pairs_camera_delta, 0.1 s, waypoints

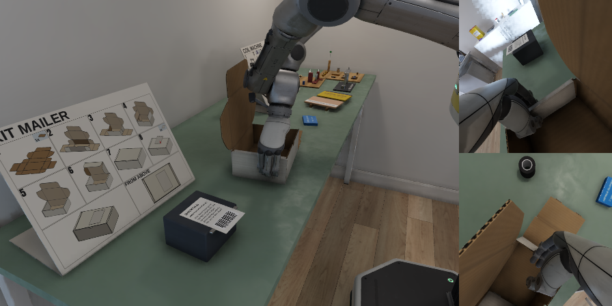R 137 -101 1097, -34 83 -45, 19 52 83, 27, tips 15 29 134, 25 72 135, 6 72 136, -11 73 132. L 108 42 946, 7 79 61, 31 -60 74, 5, tips 18 -43 132, 24 -64 134, 7 -65 134, -12 -65 130. Base. Camera 1282, 0 -89 -45

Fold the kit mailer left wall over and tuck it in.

R: position x=+0 y=+8 z=+3 rotation rx=-0.3 ry=-0.3 rz=+0.2 grip=+7 thumb thumb_x=+0 thumb_y=-1 thumb_z=+0 index index_x=+4 index_y=+16 index_z=+2 middle middle_x=+0 middle_y=+0 middle_z=+0 ring ring_x=-2 ring_y=+9 ring_z=+2 | L: position x=-2 y=+2 z=+1 rotation rx=+4.0 ry=+0.6 rz=-1.2 grip=-5 thumb thumb_x=-4 thumb_y=-20 thumb_z=-8 index index_x=-1 index_y=+14 index_z=-5 middle middle_x=-1 middle_y=+6 middle_z=-2 ring ring_x=+0 ring_y=+2 ring_z=+0 | base forward=+0 left=-1 turn_left=+0.0
